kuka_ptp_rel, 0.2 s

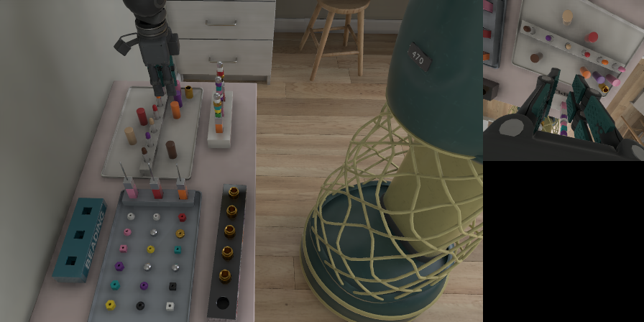R joints 139 26 12 117 -52 -36 55, 651 -282 180, -1 0 -100, -30 -95 0, 23. Torso joints 671. Camera 716 446 796, -20 -57 -79, -94 34 0

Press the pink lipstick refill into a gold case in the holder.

PTP_REL {A1 1.10, A2 4.21, A3 -2.63, A4 -0.69, A5 -2.48, A6 -1.19, A7 -3.88}
